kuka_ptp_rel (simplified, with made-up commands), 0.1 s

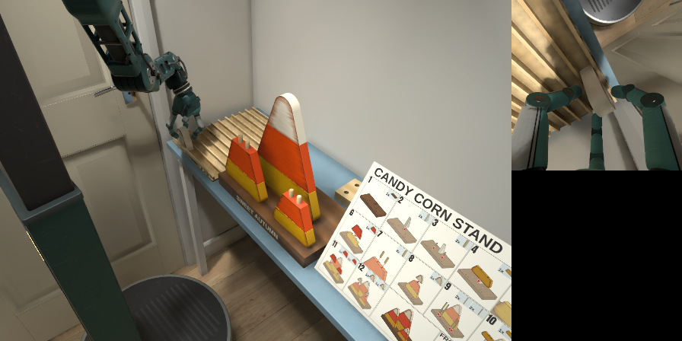R joints -42 18 59 -28 -88 -67, 383 239 60, -6 18 -98, -39 90 19, 52, tips 0 -35 153, 30 17 152, -30 17 153. Torso joints 827. Base. Camera -182 -746 780, 52 58 -63, 73 -68 -2

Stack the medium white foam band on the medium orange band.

PTP_REL {A1 -0.13, A2 0.24, A3 -1.10, A4 -0.01, A5 0.70, A6 0.51}
GRIP(46.6)
SET_thumb({thumb_x 0.0, thumb_y 2.8, thumb_z -0.5})
SET_index({index_x -2.0, index_y -1.2, index_z -0.5})
SET_middle({middle_x 2.7, middle_y -1.3, middle_z -0.5})
